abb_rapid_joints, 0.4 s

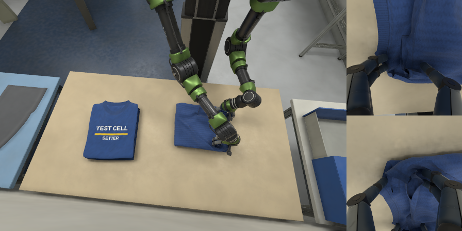R joints -40 32 53 29 -64 121, 520 195 22, 0 -9 -100, 0 -100 9, 72, tips 0 -45 146, 12 44 147, -12 44 147. L joints 13 -19 114 44 -102 84, 332 190 21, 0 -8 -100, 0 -100 8, 68, tips 0 43 145, 12 -42 146, -12 -42 146. Torso joints 673. Base. Camera 770 -64 942, -39 -4 -92, -13 99 1
T_ROB_R: MoveAbsJ [-39.7,32.4,52.5,29.1,-64.1,121.5], vmax, fine, tool0;
T_ROB_R: g_MoveTo 72.2;
T_ROB_R: Set_thumb [0.0,-45.0,145.6];
T_ROB_R: Set_index [11.5,44.4,146.5];
T_ROB_R: Set_middle [-11.5,44.2,146.6];
T_ROB_L: MoveAbsJ [12.7,-19.1,113.8,44.3,-102.2,84.3], vmax, fine, tool0;
T_ROB_L: g_MoveTo 68.5;
T_ROB_L: Set_thumb [0.0,43.3,145.3];
T_ROB_L: Set_index [11.5,-42.3,146.1];
T_ROB_L: Set_middle [-11.5,-42.2,146.4];
Set_torso [673.1];
Set_base [0.0,0.0,0.0];

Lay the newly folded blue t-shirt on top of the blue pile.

T_ROB_R: MoveAbsJ [-39.5,31.8,53.3,28.6,-64.4,121.5], vmax, fine, tool0;
T_ROB_R: g_MoveTo 24.2;
T_ROB_R: Set_thumb [0.0,-18.7,141.2];
T_ROB_R: Set_index [11.5,21.8,144.1];
T_ROB_R: Set_middle [-11.5,22.1,143.5];
T_ROB_L: MoveAbsJ [12.2,-19.1,113.2,44.9,-101.5,84.4], vmax, fine, tool0;
T_ROB_L: g_MoveTo 23.6;
T_ROB_L: Set_thumb [0.0,18.3,141.2];
T_ROB_L: Set_index [11.5,-21.3,143.8];
T_ROB_L: Set_middle [-11.5,-21.5,144.2];
Set_base [0.0,0.2,0.0];
